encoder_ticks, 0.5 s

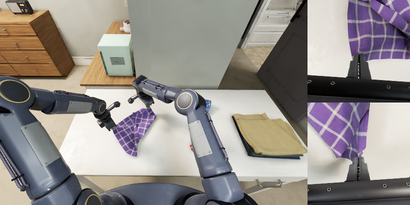R joints -15 83 27 42 -60 74 -83, 631 38 872, 11 -14 -98, 78 62 0, 1. L joints 19 41 13 105 -41 33 -28, 473 235 874, 9 -11 -99, -78 -62 0, 2. Torso joints 566. Base. Head 0 49. Camera 53 2 1577, 66 0 -75, 0 -100 0
1877,2993,2361,2524,1371,2889,1107,1,2259,2516,2194,3246,1584,2427,1733,2,566,0,0,2048,2049,2603

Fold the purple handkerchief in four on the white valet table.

1905,2902,2378,2606,1416,2920,1154,0,2266,2455,2249,3238,1624,2514,1659,1,566,0,0,2048,2049,2603
